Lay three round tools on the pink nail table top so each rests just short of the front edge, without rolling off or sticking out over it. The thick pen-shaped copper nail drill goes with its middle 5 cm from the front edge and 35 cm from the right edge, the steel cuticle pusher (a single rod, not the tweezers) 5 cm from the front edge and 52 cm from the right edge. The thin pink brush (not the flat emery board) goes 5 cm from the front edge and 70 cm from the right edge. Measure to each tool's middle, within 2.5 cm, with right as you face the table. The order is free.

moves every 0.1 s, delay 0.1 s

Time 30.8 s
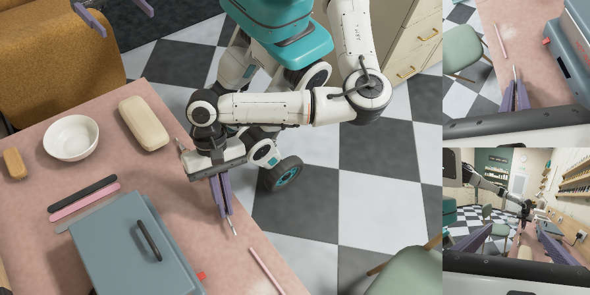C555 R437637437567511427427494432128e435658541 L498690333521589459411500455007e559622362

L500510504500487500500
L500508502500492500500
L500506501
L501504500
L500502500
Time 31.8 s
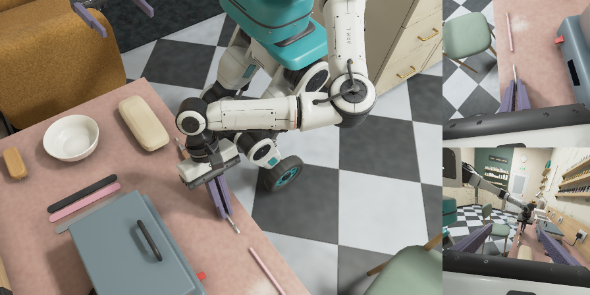C555 R437637437567511427427494432128e435658541 L498694334526589463418500443008e556625362

hold
hold
hold
L500495500
L500484500
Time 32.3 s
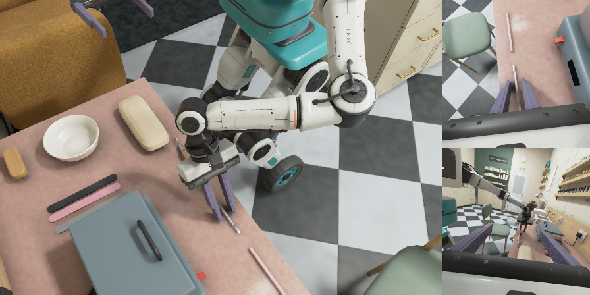C555 R437637437567511427427494432128e435658541 L498693334526589463417500444028e556624362

L500473500e502488497
L501466500e502485496
L503463505499503500540
L507463512499509499540
L514466522499513499540
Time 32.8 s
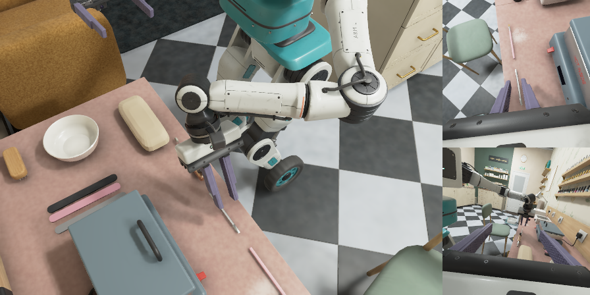C555 R437637437567511427427494432128e434658541 L500675337523589460414499449028e559617361

L521472532498516499540
L524482537498517498540
L522493536498517498540
L517500527499514499540
L510501516500509499522
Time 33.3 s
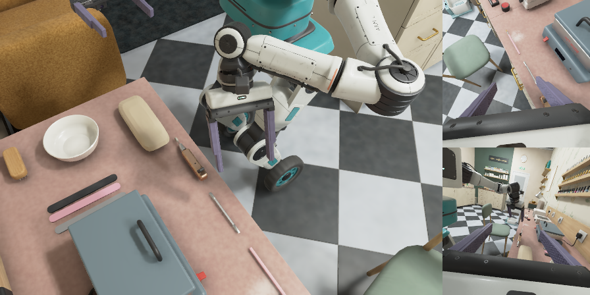C555 R437637437567511427427494432128e434658541 L510666355510586451402499478125e574613362

L504501507501504499500
hold
hold
L500500500500500500500
hold
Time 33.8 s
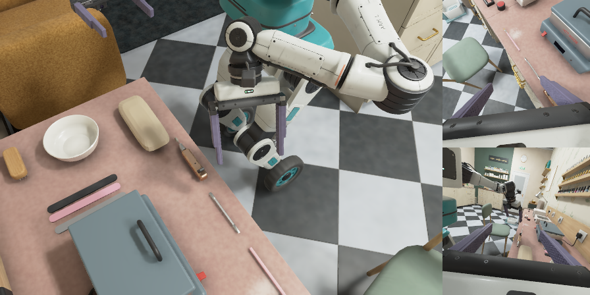C555 R437637437567511427427494432128e434658541 L511667357509587451402500482128e575613362

hold
hold
hold
hold
hold
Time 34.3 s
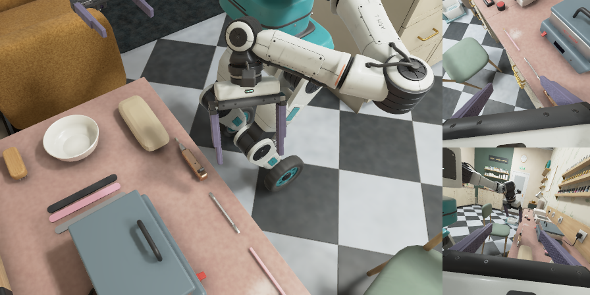C555 R437637437567511427427494432128e434658541 L511667357509587451402500482128e575613362

hold
hold
hold
hold
hold
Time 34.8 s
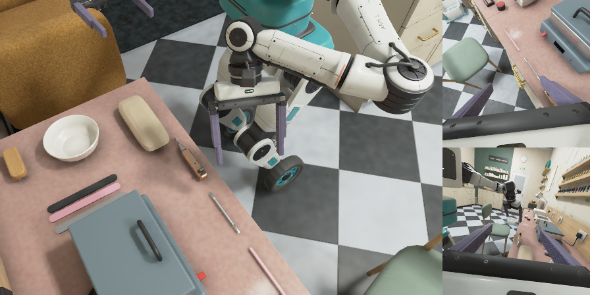C555 R437637437567511427427494432128e434658541 L511667357509587451402500482128e575613362

hold
hold
hold
hold
hold
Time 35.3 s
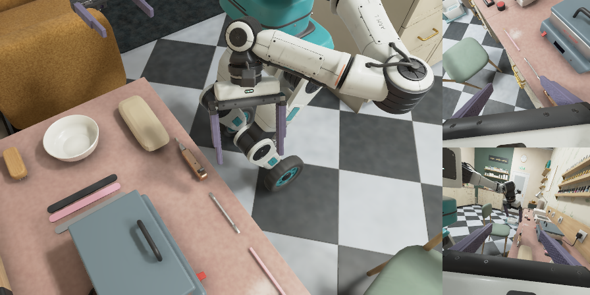C555 R437637437567511427427494432128e434658541 L511667357509587451402500482128e575613362

done
